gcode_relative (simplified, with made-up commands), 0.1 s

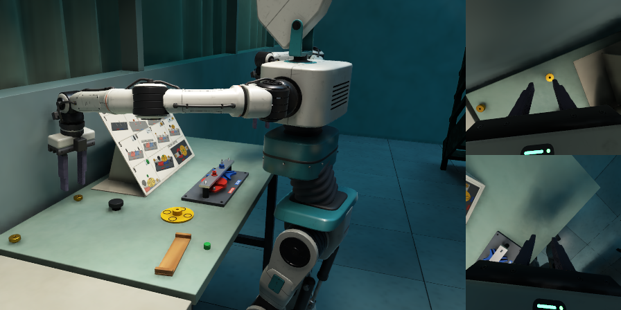R 299 -212 167, 0 0 -100, -70 -71 0, 42. L 595 465 69, 13 0 -99, 0 -100 0, 50. Base. Camera -388 1173 541, 48 -82 -31, -86 -52 3

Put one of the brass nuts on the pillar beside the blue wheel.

T2 G91 G1 X2.5 Y-6.1 Z-2.6
